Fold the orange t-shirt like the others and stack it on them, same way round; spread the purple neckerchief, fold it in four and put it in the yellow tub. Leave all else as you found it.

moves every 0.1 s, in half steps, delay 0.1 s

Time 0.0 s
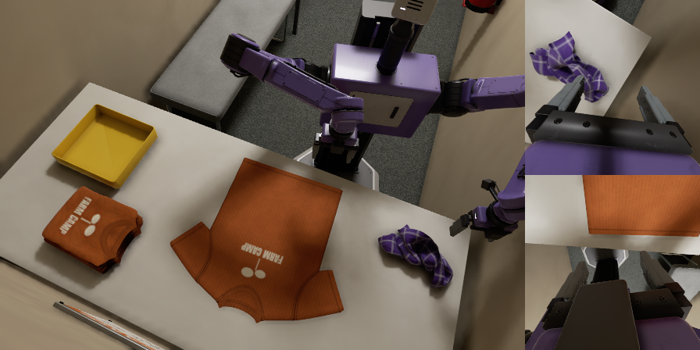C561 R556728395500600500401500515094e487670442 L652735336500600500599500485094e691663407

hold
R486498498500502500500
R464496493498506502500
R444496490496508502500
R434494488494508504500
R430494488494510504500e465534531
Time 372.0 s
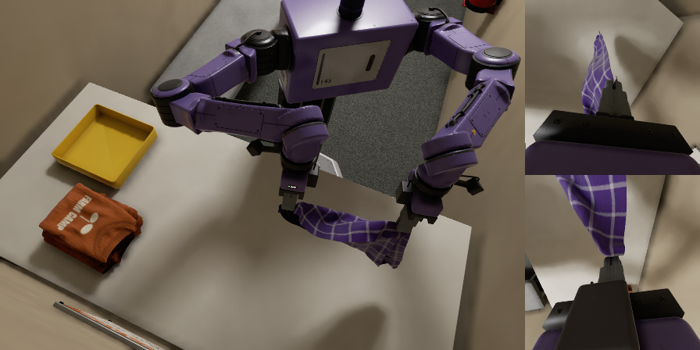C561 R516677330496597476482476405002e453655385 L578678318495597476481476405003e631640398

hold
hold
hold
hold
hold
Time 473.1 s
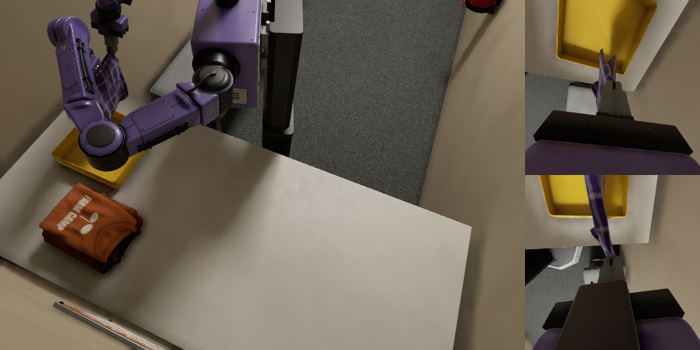C561 R381704479476597491405479524003e413664565 L371704442482597514405479524003e415662359

hold
R502500498 L502500498
R508498484498502496500 L506498484498502496500
R517498466498504492500 L513498466498504492500
R525496451498506490500 L517496453496504490500
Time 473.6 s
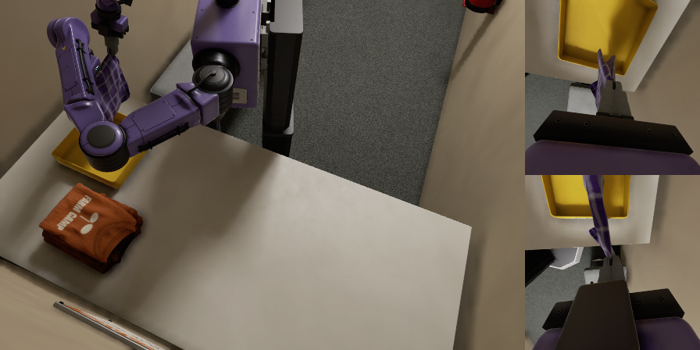C561 R382704477478597491405481525003e412663563 L372704440484598513405481525003e417661357

R530498443496506488500e479492455 L522496445496506488500
R532496439494506488500e480492449 L522496443496506486500
R532498439494506486500e481494451 L524498441496506486500
R534498437494506484500e482492445 L526498439494506484500
R536498433494508484500e484494445 L528498435494508484500
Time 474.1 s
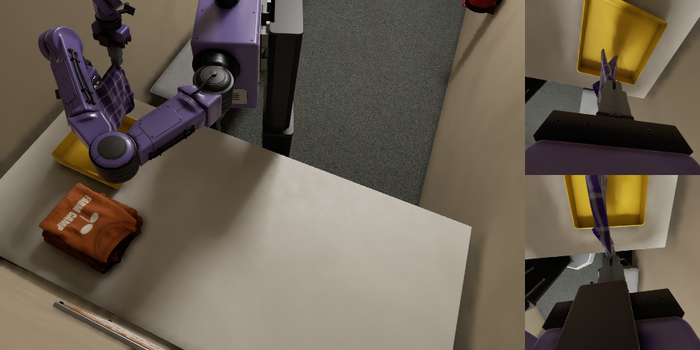C561 R389703463488599489405492530003e407660551 L377703426495599511405492530003e424661350

R538498429495508482500e484496439 L528498433495508482500
R538498429495508482500e486498440 L528500433493508482500
R538498431494508484500e490496446 L528498433492508484500
R538500433492508486500e492502444 L528500435492508486500
R538502435492506488500e494506446 L530502439494506486500
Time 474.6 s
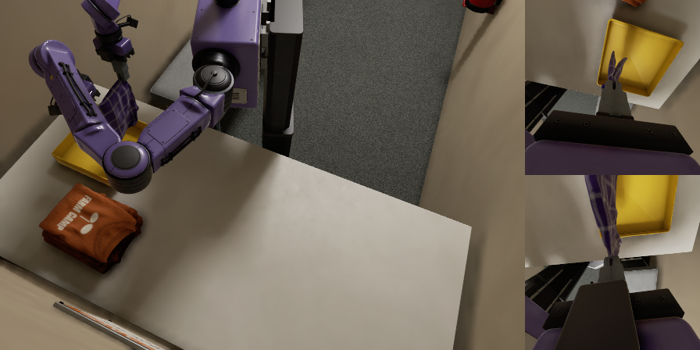C561 R398703446501599485407506536003e404659538 L384703410509599506407506536003e433661344

R538502437494506488500e495506450 L528502441494506486500
R536504439494506488500e497506452 L528502443494506486500
R534504443494506488500e499506456 L526504445494506488500
R530504449494506488500e499512458 L523504451494506488500
R525504457494506490500e501508468 L521504459494506490500
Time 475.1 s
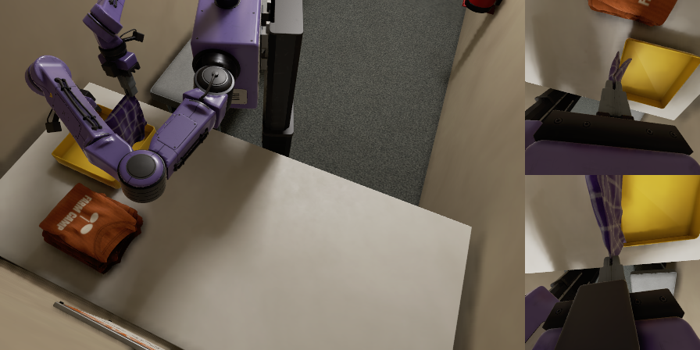C561 R406704432510598481410517540003e403661526 L390704397519598501410517540003e440662339

R517502470496504492500e501506478 L513502474496504492500
R508502488 L506502488
hold
hold
hold
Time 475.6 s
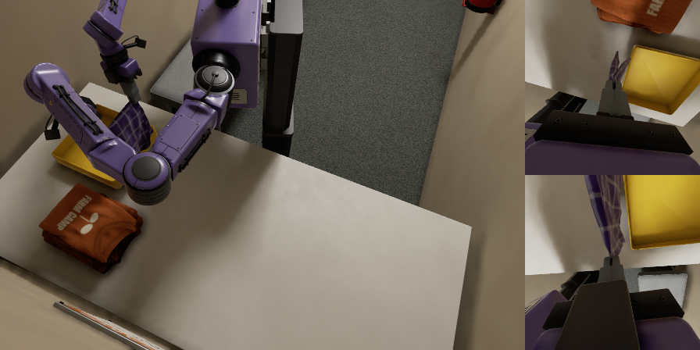C561 R408704428513597479411521541003e403662523 L392704393523597499411521541003e442662339

hold
hold
hold
hold
R512502496 L512502496
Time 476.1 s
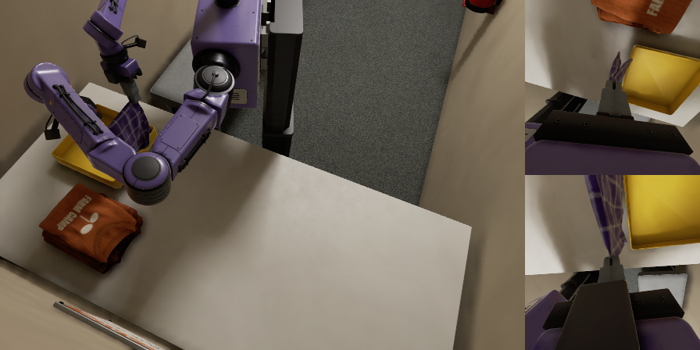C561 R408704428513597479411521541003e403662523 L392704393523597499411521541003e442662339

R524504491 L524506491
R532506487 L532506487500498502500
R530504487 L532506487
R520504491498498500500 L522504493
hold
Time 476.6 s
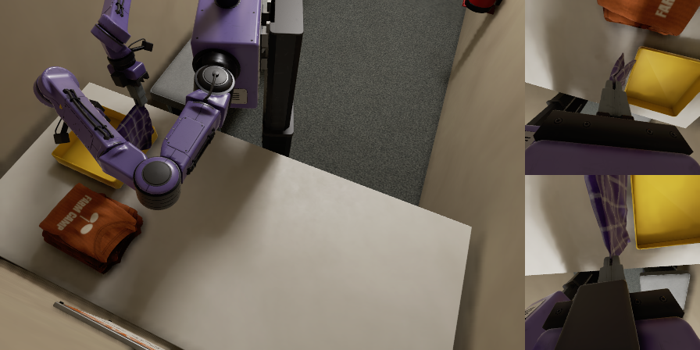C561 R414705426513597479411520541003e404661521 L398706391522598500411520541003e448663336

hold
L498500500
hold
hold
hold
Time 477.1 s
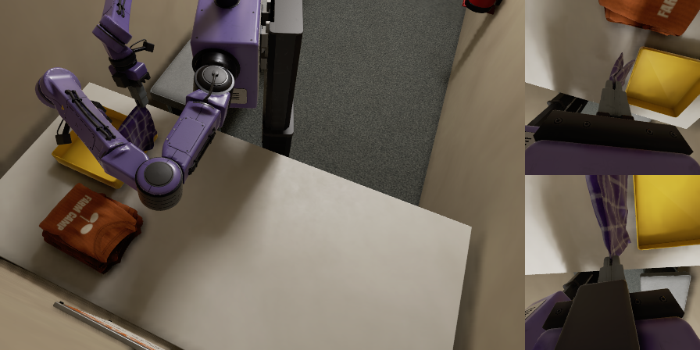C561 R414706426513597478411521540003e404661521 L398706391522598499411520541003e448663336

hold
R500504502e500506496 L500504502
R500516500e500522498 L500516502e498520500
R502534500e500538498 L500534500e498536500
R500550500e500548500 L500552500e500546500
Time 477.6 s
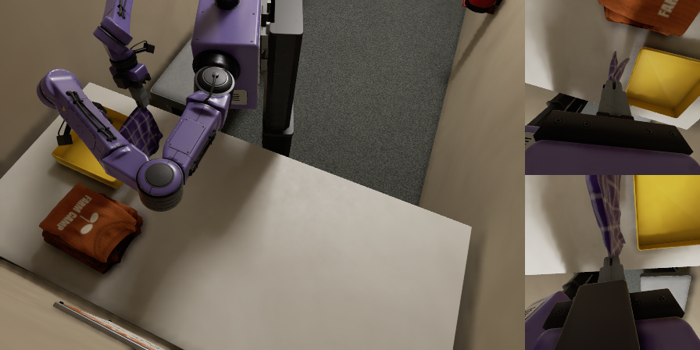C561 R414708426513597478411521540003e404663521 L398708391522598499411520541003e448664336

R500560500e500552500 L500560500e500550500
R500556500e500552500 L500556500e500550500
R500548502e500548500 L500548500e500548500
R500544502e500546500 L500544500e498546500
R500540500e500540500 L500540500e500540502
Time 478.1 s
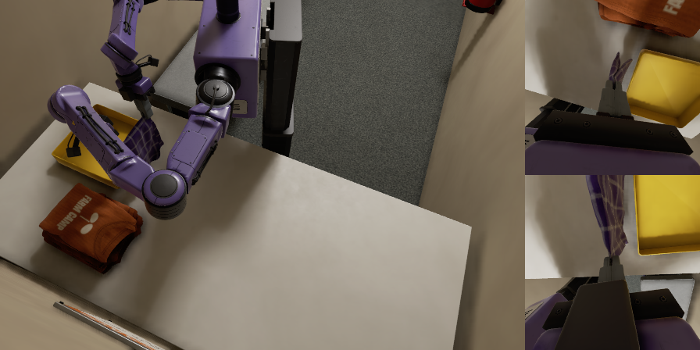C561 R414721426513597478411521540003e403677521 L398721391522598499411520541003e448677336

R500536500e500540498 L500536500e498542500
R500524500e500532498 L500524500e498536502
Re500520500
hold
L502498502
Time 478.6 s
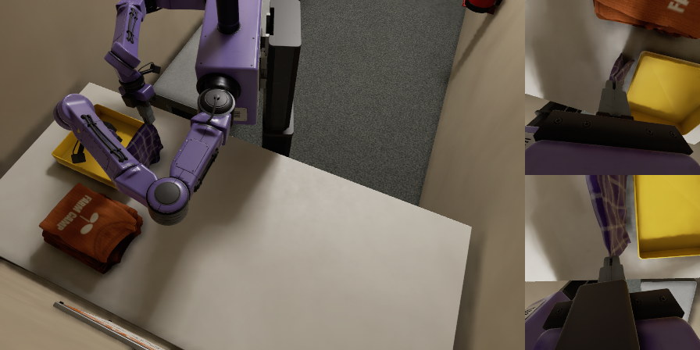C561 R414726426513597478411521540003e403683521 L398726391522598499411520541003e448684336

hold
hold
hold
hold
L500500500
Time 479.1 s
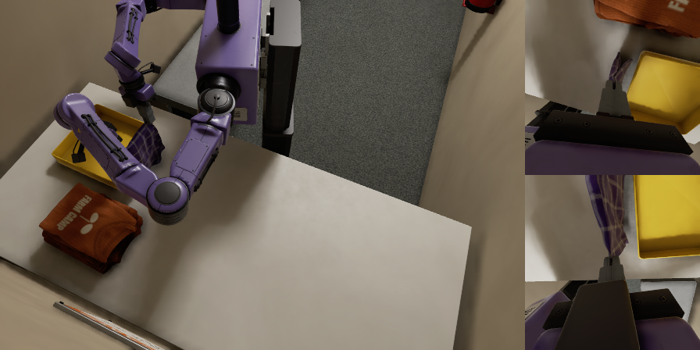C561 R414726426513597478411521540003e403683521 L398726391522598499411520541003e448684336

hold
hold
hold
hold
hold
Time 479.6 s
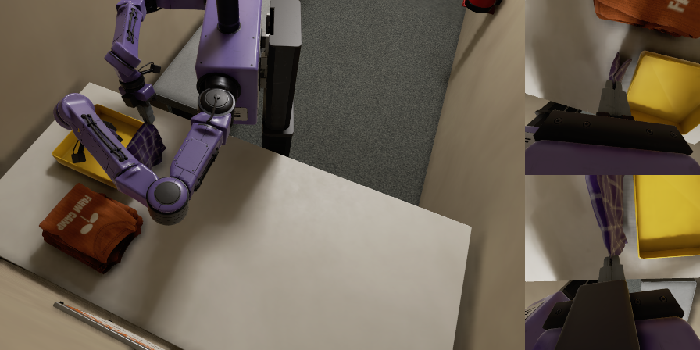C561 R414726426513597478411521540003e403683521 L398726391522598499411520541003e448684336

hold
hold
hold
R492500506 L492500504
R484500510500502500500 L482500509498500498500
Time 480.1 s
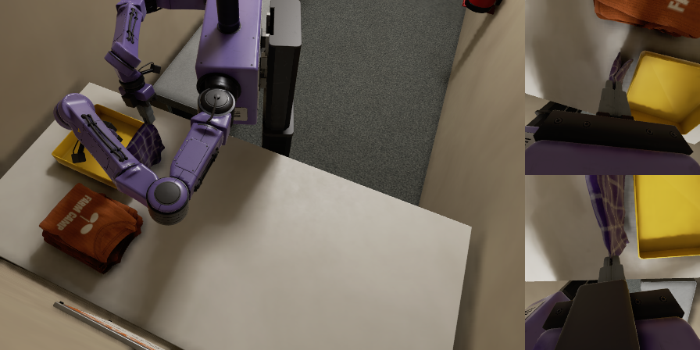C561 R414726426513597478411521540003e403683521 L398726391522598499411520541003e448684336

R478502513 L476502513
R474504515 L474502515
R474504515500500498500 L474504513500502498500
R474504513 L474504513
R472504513e500510514 L472506513500500498500
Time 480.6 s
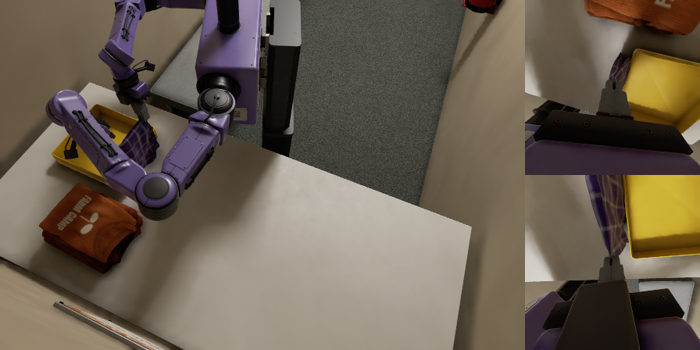C561 R408727429514597478411522541003e403683525 L391727394524597498412522541003e440683339

R470506515500502498500e500512514 L470506515
R470506515e500514514 L468506515498500498500e467496517
R470506515 L468506515
R470508515 L468508515
R467512517500500498500 L470512515
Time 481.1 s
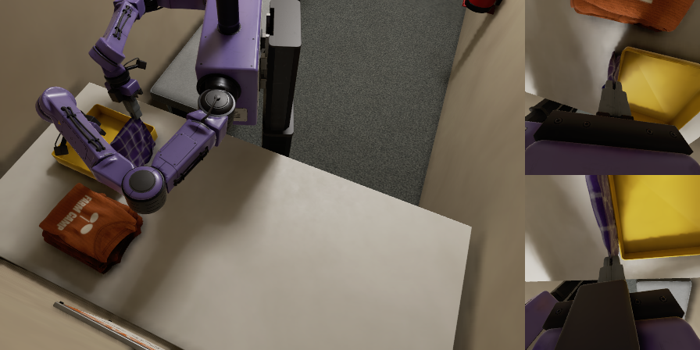C561 R401728432514596478412523542003e403685527 L385728397525597498412524541003e434683343

R466514515498500498500 L468514515500500498500
R466516515498500498500 L468516515
R468518515498500498500e500520508 L468518515498500498500
R470520515e500522506 L470520515
R472522515498500498500e502526510 L470522515498500498500
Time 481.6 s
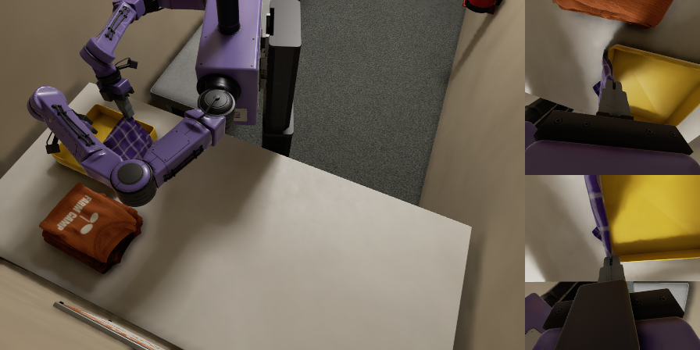C561 R393732436516596477412525541003e403689530 L376733401527596497412526541003e426684349

R470524515 L472524513
R472526513498500498500 L472528513500500498500e475512521
R474532513500500496500 L474532513498500498500e475522521
R474532511 L474532513
R474532511498500498500 L474532511498500498500
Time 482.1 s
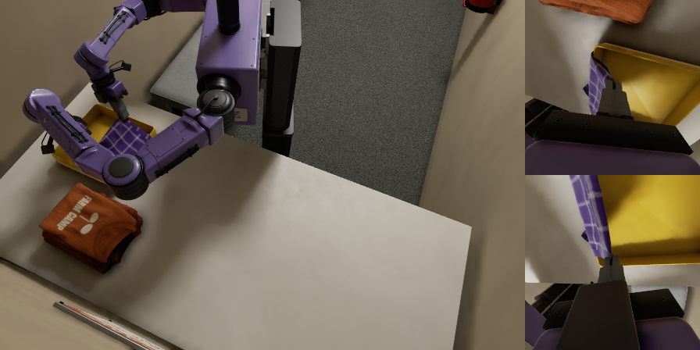C561 R386739439519595477413527541003e403694531 L370739404529596496413528541003e419686354

R478536511498500498500 L478536509
R480536511498500496500 L480536509498500498500
R482536509 L482536509498500496500
R482538507498500498500 L482536507
R484538508498502498500e504528500 L484536508500500498500
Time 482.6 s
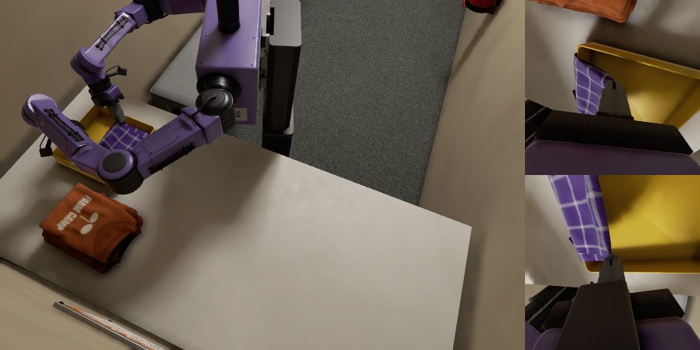C561 R381748442521595475413530540003e404699532 L365748406532595494414531540003e415690360

R482536509498502496500 L484538510500500498500
R484534510498500496500 L482536509498500498500
R482534509 L482534509498500498500
R482536509498500498500 L482534507498500498500
R480534509498500498500 L482534507498500498500
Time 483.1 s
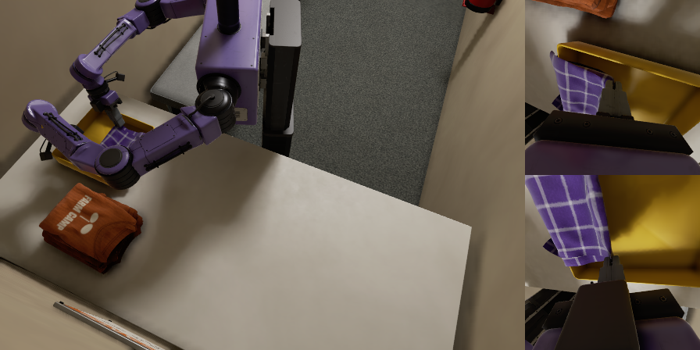C561 R377756444523594474414533540003e405704532 L361756408534594494415534540003e411694365

R482532507498500496500 L482534509498500496500e485524530
R480530509 L480532509
R478524511498500496500 L478526511498500498500
R474518513e504516490 L474518513498500498500
R472514513e504512490 L472512513
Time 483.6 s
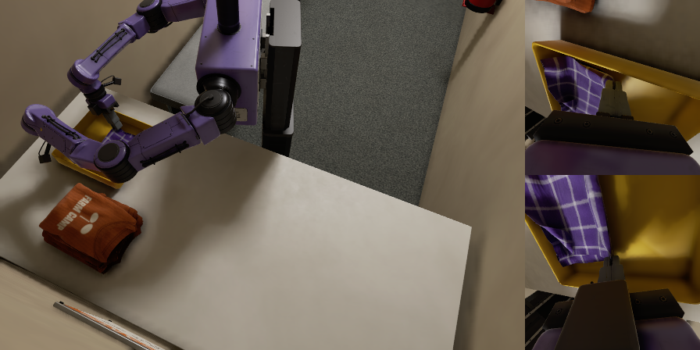C561 R372762446526593473415536539003e406707530 L356763410536593492415536539003e408698371

R472510513500500498500 L470510513500500498500
R472508513 L472508513
R472504513498502498500 L472506513498500498500
R472504513 L472504513
R472502513498500498500 L474502513
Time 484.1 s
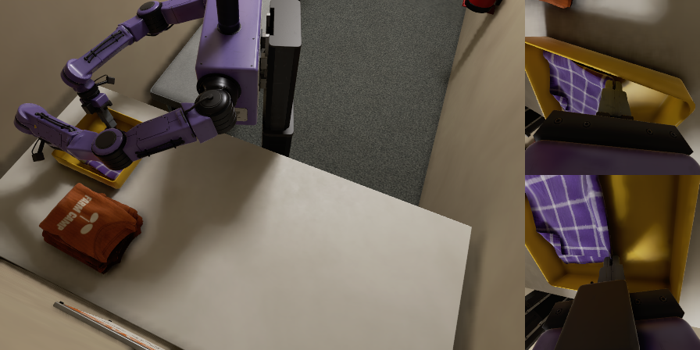C561 R365764449528592472416537539003e406708527 L349765414539592492416539539003e403699384

R474502513 L474500513500500500500
R478500511500500498500 L478500511500500498500
R486500506 L484500508
hold
hold
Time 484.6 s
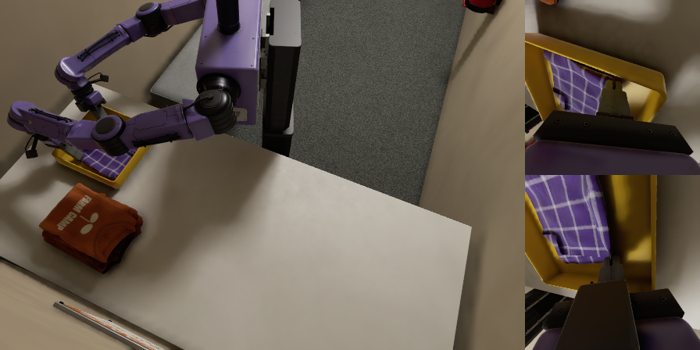C561 R360765451529591471417539539003e406707524 L344765416540591492417540539003e400700394

hold
R500498500500500500514 L500498500500500500514
R498496502500500500518 L500496500500500500518
R498494502 L498494502
R496492502 L498492502
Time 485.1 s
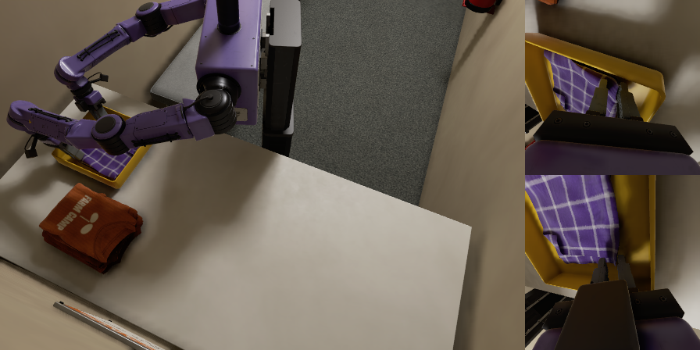C561 R360764452529591471416539539021e406706524 L344765416540591492417540539021e400699394

R494490504500500502500 L494490504500500504500
R490486504502500504500 L492486504502502506500
R492480504502500506500 L490478504504500508500
R494472504504498508500 L492470504504500508500
R496466504504498510500e496488514 L496464502506500510500e507488462
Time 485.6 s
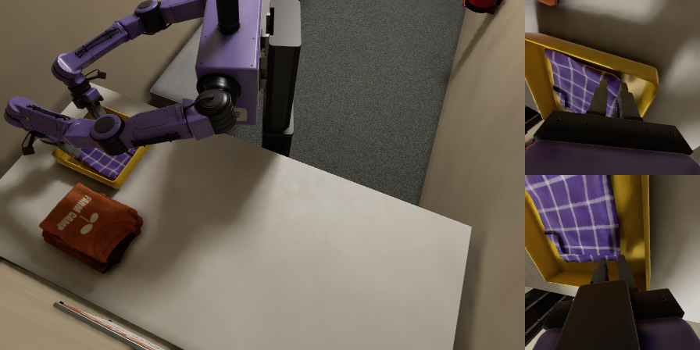C561 R358760452526593473415535540021e405704525 L342761417535593493415535539021e400697391

R498464502506500512500e498488516 L500462504506500514500
R500462502506500514500 L500460504508500516500
R500460504508500516500 L502460504506498516492
R502460510508500514500 L510468504504492514500
R504460514506500512500 L518474507502486512500
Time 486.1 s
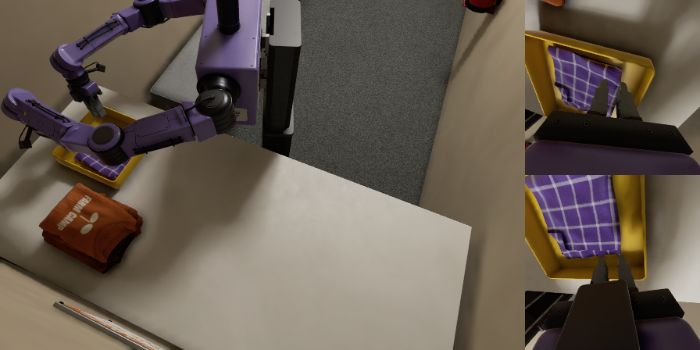C561 R358751453515596478412523541021e404699530 L342752418524597497411523539013e403693380

R505464520504500508500 L528482507500482512500
R509466522504500506500 L538486509500480510500
R509470524502500504500e501490532 L544488509500480508500e527496453
R509472526502500506500 L548490509500482506500e525500457
R509476526502500506500 L548492511500484506500
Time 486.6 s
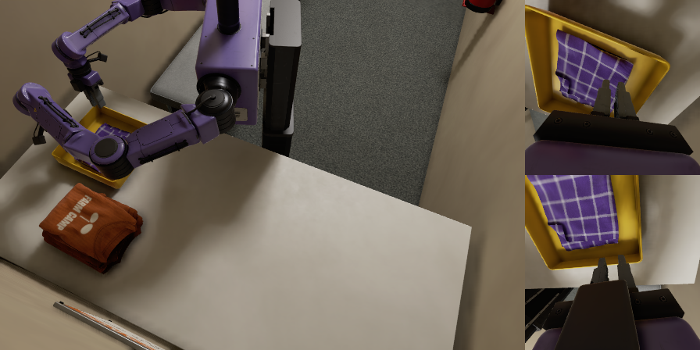C561 R360744458509597480411517541021e404696536 L350748420516599500405515527013e408691370

R509478526504500506500 L546494511498484508500
R509480524504500504500 L546496511498482508500
R509480522504500504500 L546498513498482508500
R509480520 L544504513500484506500
R507482520502500504500e505496524 L542508515500486506500
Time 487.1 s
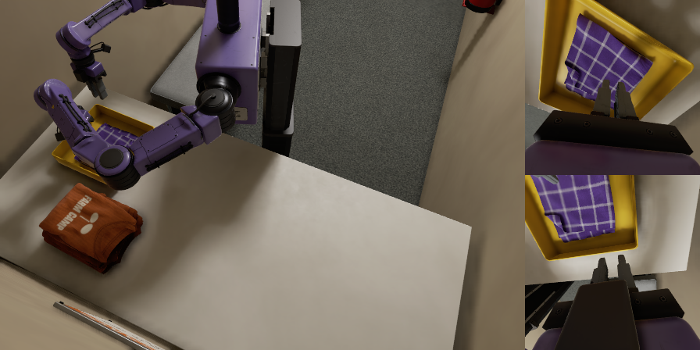C561 R362739464505598482410512542021e405692543 L361748422509600500401509513013e413690362

R507484520 L540514515500486506500
R507486518502500504500 L538516515498488506500
R508486516 L534518515498488504500
R506490514 L532520515500488504500
R504492512502500502500 L528522513500490504500
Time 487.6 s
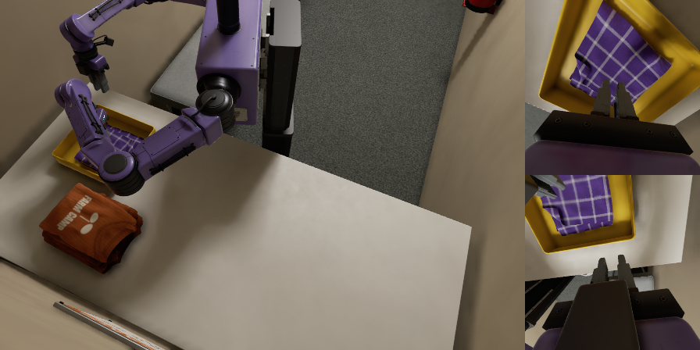C561 R364735468502599483410509542021e406691549 L370752426504600500400504501013e416690357

R506494510 L526522513500492504500
R506496508 L524522513500492504500
R504496508500500502500 L522520511500492504500e502514500
L514514506
L506506502
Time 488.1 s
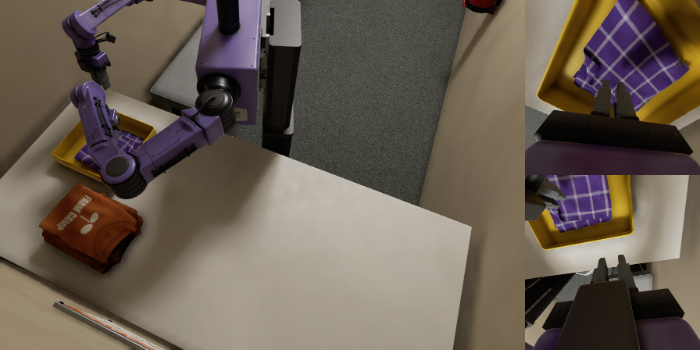C561 R365734470500599484410507542021e407690551 L375756429501600500400501495013e417693356

R500500500
hold
hold
L500512500
L502524500498498500500
L504536500
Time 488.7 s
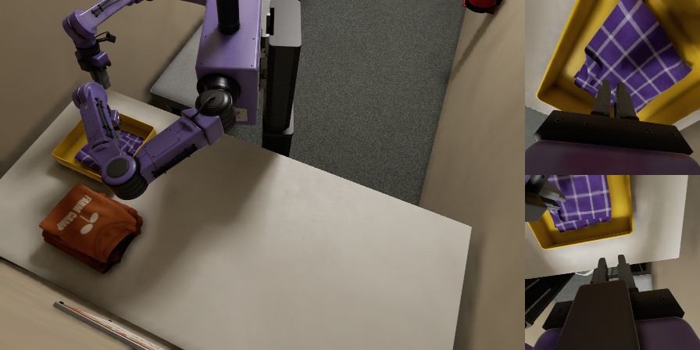C561 R365734470500599484410507542021e407690551 L376758429501600500400501495013e417693357

L504538502500498498500
L504538502
L502534502
L502522500
hold
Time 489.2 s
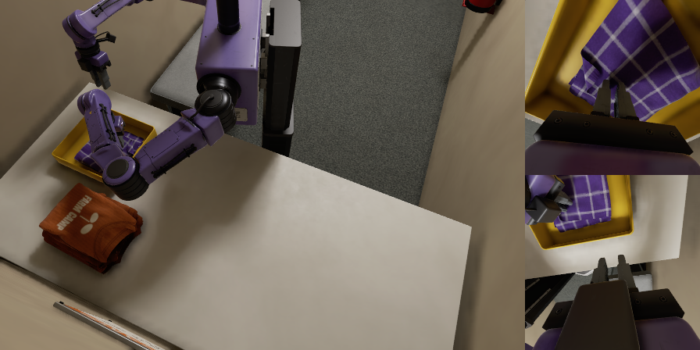C561 R365734470500599484410507542021e407690551 L376766429502600500400502493013e417696358

hold
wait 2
L500500500
L500502500
hold
L500502500
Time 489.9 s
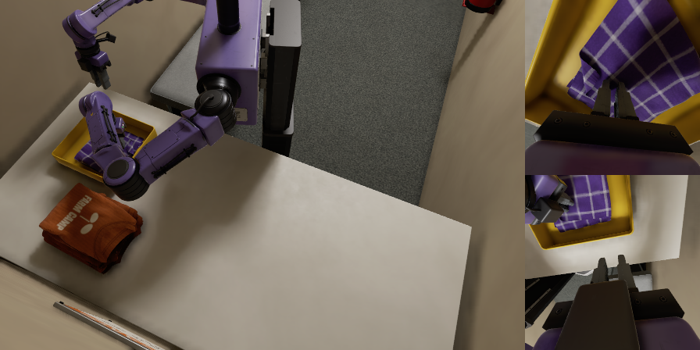C561 R365734470500599484410507542021e407690551 L376767429501600500400501493013e417697357

hold
L502502500
hold
L504502500500500500506
L506502500
L508502500500500500507
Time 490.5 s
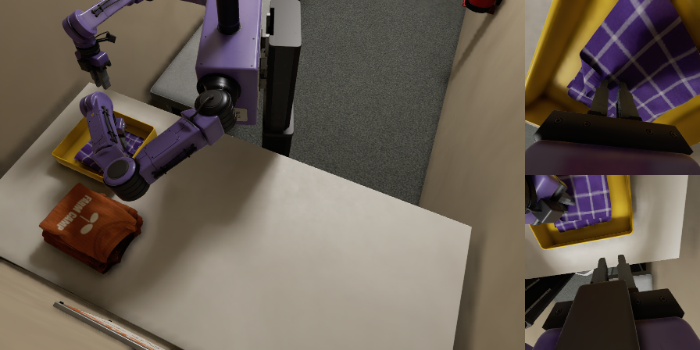C561 R365734470500599484410507542021e407690551 L377768429502600500400502493019e417697357

L508502500
L508502500500500500506
L510502500
L510502500500500500507
L510502500
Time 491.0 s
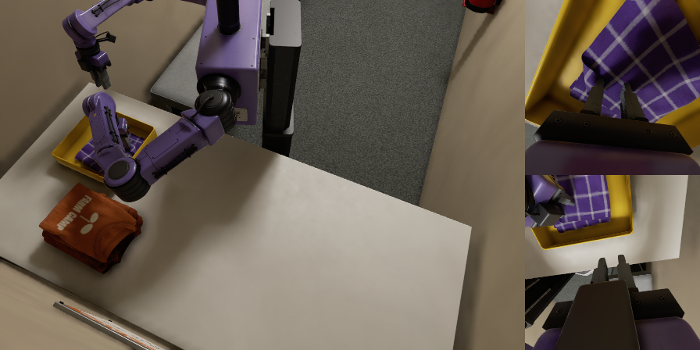C561 R365734470500599484410507542021e407690551 L379768429501600500400501494038e418696357

L508502500500500500506
L508504500
L508504500500500500507
L510502500
L510502502500500498507
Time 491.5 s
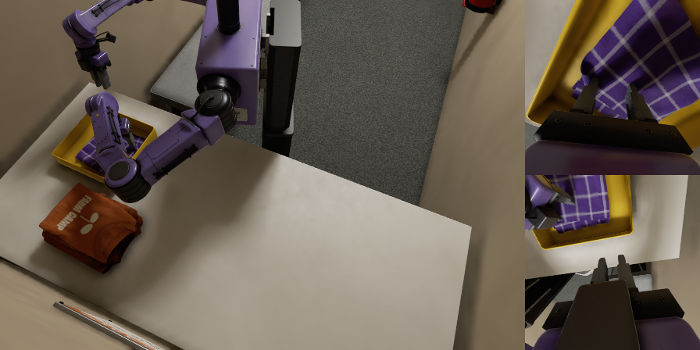C561 R365734470500599484410507542021e407690551 L381768429501600500400501493050e418696356

L510504502
L510504502500500500507
L510502500
L508502500500500500506
L508504500
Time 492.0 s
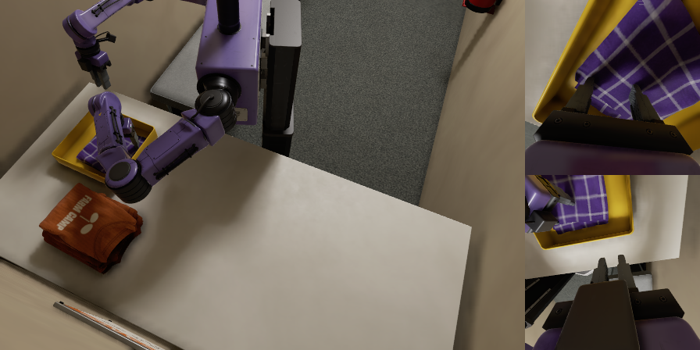C561 R365734470500599484410507542021e407690551 L383768429501600500400501493069e419696355

L508504500500500498506
L508504500
L506502500
hold
hold
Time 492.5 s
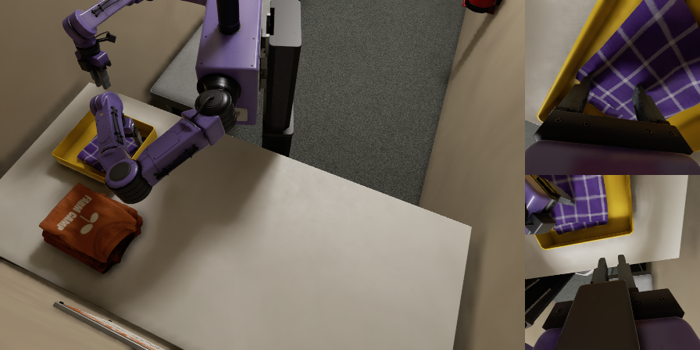C561 R365734470500599484410507542021e407690551 L384768429501600500400501494074e419696355

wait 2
R502486504 L500484500
R502474506500500500540 L500464500
R504462508500500500540e500484504 L500446500
R506462510500500500540 L500438500
R508460510500500500533 L498434500
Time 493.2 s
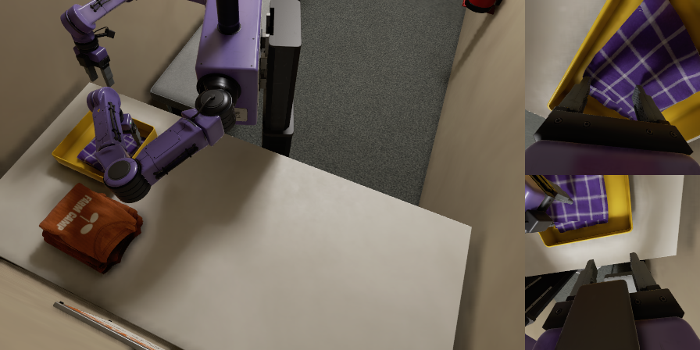C561 R365728472500599484409507542075e407687552 L384759429501600500400501493075e419692354

R508462512 L496432500500500500519e500470498
R508462510 L496428498e500474498
R508466510 L496426496
R508470510 L494424490
R508474510 L492424486
